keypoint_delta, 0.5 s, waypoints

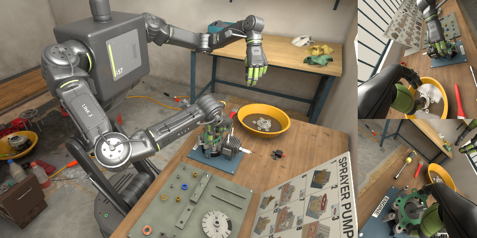R 127 576 657, 2 100 -1, 53 0 85, 60, tips 14 11 124, 24 86 125, 6 87 125, -10 43 56, -22 41 51. L 281 444 851, 1 100 -2, 0 2 100, 26, tips 15 -26 124, 23 -67 125, 6 -67 125, -10 -40 66, -21 -39 60. Base. Camera 1476, -1 60 80, 100 2 0

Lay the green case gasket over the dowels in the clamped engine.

R500505498484500479513500524t500485501i500512499m500511500r500498508l500498506 L500500499501501505501500496t500501501i500500500m500499500r500500499l500500500 B500500500
